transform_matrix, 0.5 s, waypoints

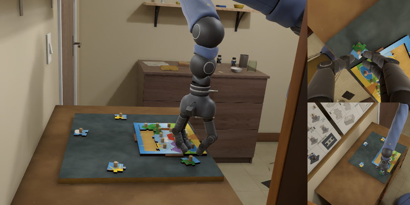R 550 49 67, 0 0 -100, 82 -57 0, 22, tips 0 -23 177, 15 22 178, -15 22 178. Base. Camera 784 990 510, -10 -95 -30, -99 8 7
matrix: 0.567 0.823 0.003 0.550 0.823 -0.567 0.000 0.049 0.001 0.003 -1.000 0.067; gripper: 0.022; thumb: 0.000 -0.023 0.177; index: 0.015 0.022 0.178; middle: -0.015 0.022 0.178
base: 0.000 0.000 0.000

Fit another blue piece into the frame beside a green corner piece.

matrix: 0.567 0.823 0.003 0.550 0.823 -0.567 -0.001 0.049 0.001 0.003 -1.000 0.051; gripper: 0.008; thumb: 0.000 -0.015 0.177; index: 0.015 0.014 0.178; middle: -0.015 0.013 0.178
